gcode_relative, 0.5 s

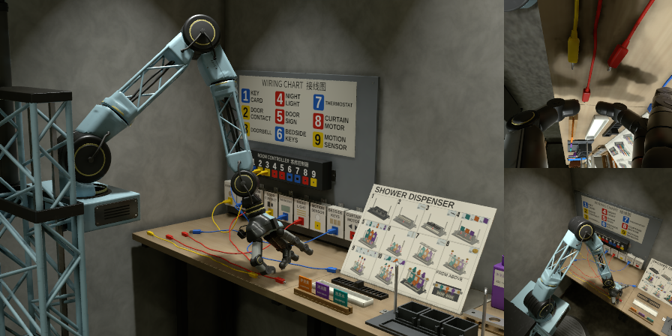R 493 -358 36, 9 -41 -91, 100 4 8, 24, tips 0 -25 158, 30 119 162, 0 23 160, -30 125 157. Base. Camera -884 -1632 700, 69 70 -18, 71 -70 0

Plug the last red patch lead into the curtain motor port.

G91 G1 X0.9 Y-2.1 Z-26.5
